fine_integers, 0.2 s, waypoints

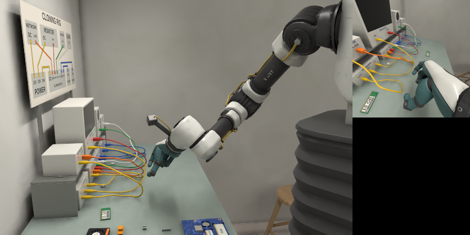R 249 -555 112, 39 -34 -85, -63 -78 2, 39, tips 14 10 115, 15 84 116, 6 44 74, -10 41 66, -22 39 60. Base. Camera 768 135 470, -66 -72 -21, -73 68 0
24913,-55493,11180,26849,-9427,7417,3882,1448,1020,11465,1529,8433,11635,646,4370,7384,-1040,4074,6557,-2180,3943,5966,0,0,0

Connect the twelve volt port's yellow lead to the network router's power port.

21852,-53189,9764,27220,-9103,7542,3971,1419,1014,11467,1558,8391,11586,643,4394,7286,-1041,4073,6558,-2184,3959,5916,10,2,0
